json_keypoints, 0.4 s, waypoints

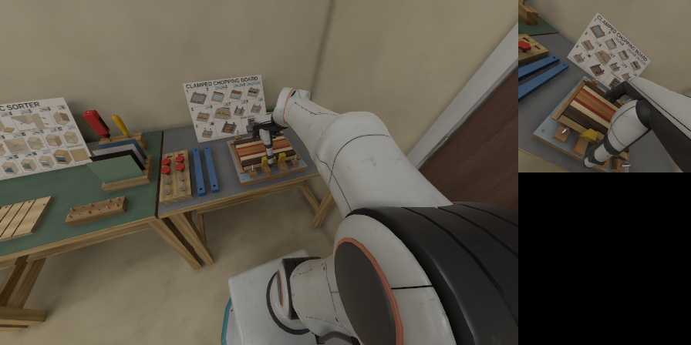R 548 -74 143, 10 -1 -100, 100 -1 10, 136, tips 21 -16 175, 35 149 177, 8 149 178, -14 57 94, -30 55 84. Base. Head -19 47. Camera 16 130 595, 65 -22 -73, -33 -94 0
{"arm": {"points": [536.6, -72.8, 262.5, 470.4, -73.1, 135.5, 626.0, -74.2, 150.6], "thumb": [21.0, -15.9, 174.9], "index": [34.7, 148.8, 177.0], "middle": [7.7, 149.3, 177.7], "ring": [-14.0, 57.1, 94.0], "little": [-30.4, 55.5, 84.4]}, "base": [0.0, 0.0, 0.000], "head": [-0.334, 0.817]}

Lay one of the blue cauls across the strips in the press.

{"arm": {"points": [546.9, -49.8, 274.3, 492.8, -40.6, 148.7, 623.1, -61.5, 160.9], "thumb": [21.0, 2.2, 176.5], "index": [33.8, 133.2, 178.3], "middle": [9.0, 134.3, 177.7], "ring": [-14.0, 57.0, 94.2], "little": [-30.1, 55.5, 84.5]}, "base": [0.1, 0.0, 0.000]}
